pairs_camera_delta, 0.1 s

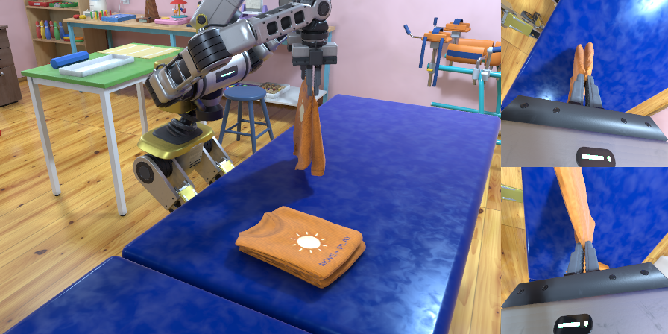R 165 -201 1209, 3 90 43, 100 -3 -1, 6. L 165 -272 1357, 3 90 43, 100 -2 -2, 6. Base. Camera 615, -1 -90 -43

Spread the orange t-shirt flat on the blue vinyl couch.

R: position x=-16 y=+2 z=-6 rotation rx=+0.2 ry=+7.1 rz=+2.7 grip=+1 | L: position x=+6 y=+3 z=-7 rotation rx=+0.0 ry=+7.0 rz=+2.4 grip=-1 | base forward=+0 left=+0 turn_left=+0.0
